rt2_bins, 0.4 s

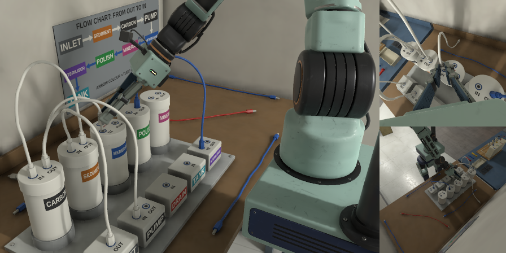R 513 5 225, 49 49 -72, 71 -70 0, 14. Base. Camera -51 606 626, 43 -77 -48, -87 -50 1

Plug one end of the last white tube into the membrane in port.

0 128 128 121 128 128 128 254 128 128 128
